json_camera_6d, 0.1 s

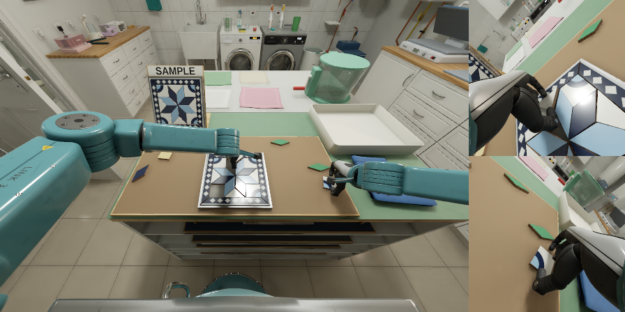R 346 99 563, 0 66 75, 31 -72 62, 30, tips 16 16 107, 16 78 108, 6 43 74. L 0 18 617, 2 67 75, 0 75 -67, 16, tips 18 -26 107, 18 -69 108, 7 -45 63. Base. Head 0 49. Camera 510, 0 -66 -75
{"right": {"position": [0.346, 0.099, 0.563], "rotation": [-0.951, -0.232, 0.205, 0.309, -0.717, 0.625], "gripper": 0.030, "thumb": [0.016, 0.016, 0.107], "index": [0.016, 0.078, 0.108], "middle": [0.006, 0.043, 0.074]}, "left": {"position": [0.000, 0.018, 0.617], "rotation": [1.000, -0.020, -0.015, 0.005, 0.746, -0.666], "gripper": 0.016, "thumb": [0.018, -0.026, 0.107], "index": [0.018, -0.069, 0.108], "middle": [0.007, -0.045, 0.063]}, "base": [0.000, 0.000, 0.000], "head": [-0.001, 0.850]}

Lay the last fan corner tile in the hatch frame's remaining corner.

{"right": {"position": [0.346, 0.102, 0.566], "rotation": [-0.951, -0.231, 0.205, 0.309, -0.718, 0.624], "gripper": 0.030, "thumb": [0.016, 0.016, 0.107], "index": [0.016, 0.078, 0.108], "middle": [0.006, 0.043, 0.073]}, "left": {"position": [0.000, 0.021, 0.620], "rotation": [1.000, -0.020, -0.016, 0.005, 0.746, -0.666], "gripper": 0.001, "thumb": [0.018, -0.037, 0.103], "index": [0.019, -0.059, 0.104], "middle": [0.007, -0.045, 0.064]}, "base": [0.000, 0.000, 0.000], "head": [-0.004, 0.850]}
